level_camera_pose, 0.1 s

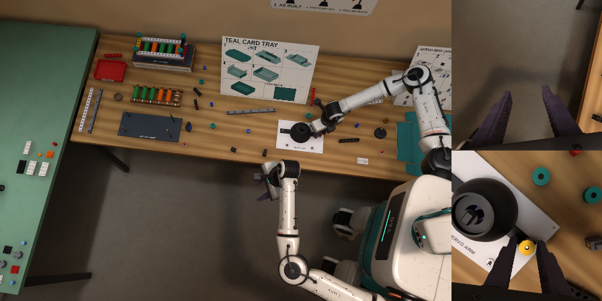R 372 1497 555, 0 100 0, 91 0 41, 32. L 71 1299 249, -33 94 -9, -27 0 96, 50. Base. Camera 1524, -4 95 30, 100 4 0
R593874389500600500591500541032 L518825312467594491473500596050 B500500500

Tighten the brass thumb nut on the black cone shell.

R593874389500600500562500579032
